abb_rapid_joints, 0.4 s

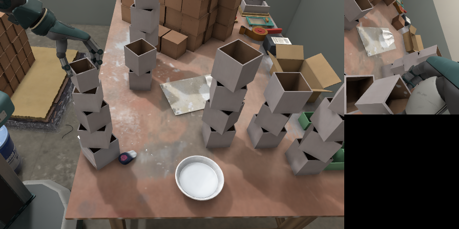R joints -39 -11 120 32 -30, 401 275 1250, 28 -17 -95, 45 89 -3, 54, tips 16 11 125, 22 80 125, 5 80 126. Torso joints 711. Base. Camera 831 -154 1709, -23 63 -74, 91 42 8
MoveAbsJ [-39.3,-11.3,120.2,31.6,-30.3], vmax, fine, tool0;
g_MoveTo 53.9;
Set_thumb [15.8,11.3,124.6];
Set_index [21.7,80.2,125.3];
Set_middle [4.6,80.2,125.6];
Set_torso [711.4];
Set_base [0.0,0.0,0.0];

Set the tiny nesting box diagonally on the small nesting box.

MoveAbsJ [-42.5,-11.2,120.3,31.3,-30.3], vmax, fine, tool0;
g_MoveTo 39.2;
Set_thumb [17.6,42.7,118.4];
Set_index [20.9,61.2,122.1];
Set_middle [4.6,66.2,121.6];
